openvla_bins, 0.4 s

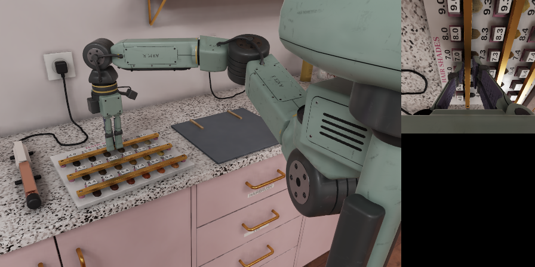R -248 23 909, 0 90 44, 58 36 -73, 18. Base. Camera 476, 1 -89 -45

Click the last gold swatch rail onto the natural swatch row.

128 123 125 128 128 128 37 128 128 128
